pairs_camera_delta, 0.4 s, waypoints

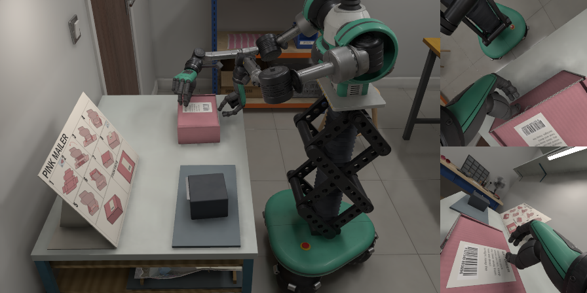R -135 -168 1592, -16 99 4, -25 -1 -97, 21, tips 15 28 124, 24 64 125, 6 65 125, -10 40 66, -22 39 60. L 12 -142 1648, -77 55 33, -64 -60 -48, 12, tips 15 -34 125, 23 -61 125, 7 -61 125, -10 -40 66, -22 -39 60. Base. Camera 901, 0 -81 -58

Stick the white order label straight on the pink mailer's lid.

R: position x=+4 y=+5 z=+16 rotation rx=-0.1 ry=+0.0 rz=-0.1 grip=-1 thumb thumb_x=+0 thumb_y=+1 thumb_z=+0 index index_x=+0 index_y=+0 index_z=+0 middle middle_x=+0 middle_y=+0 middle_z=+0 ring ring_x=+0 ring_y=+0 ring_z=+0 little little_x=+0 little_y=+0 little_z=-1 | L: position x=+0 y=+0 z=+0 grip=+2 thumb thumb_x=+1 thumb_y=+2 thumb_z=+0 index index_x=+0 index_y=+0 index_z=+0 middle middle_x=+0 middle_y=-1 middle_z=+0 ring ring_x=+0 ring_y=+0 ring_z=+0 little little_x=+0 little_y=+0 little_z=+0 | base forward=+0 left=+0 turn_left=+0.0
